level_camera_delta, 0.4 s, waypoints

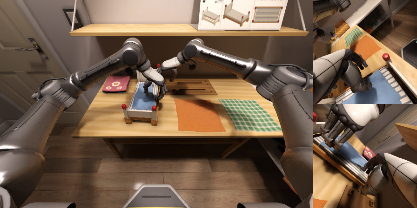R 59 356 569, -8 98 21, -99 -9 8, 49, tips 13 18 134, 25 83 135, 6 84 135, -12 84 131. L -14 359 419, -14 99 2, -99 -14 8, 49, tips 13 -18 134, 25 -83 135, 7 -84 136, -12 -84 131. Base. Head 0 45. Camera 1276, 0 71 70, 100 0 0

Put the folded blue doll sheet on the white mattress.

R500500500500500500501t499500500i500500500m500500500r500500500 L400530507499499513501t499500500i500500500m500500500r500500500 B500500500
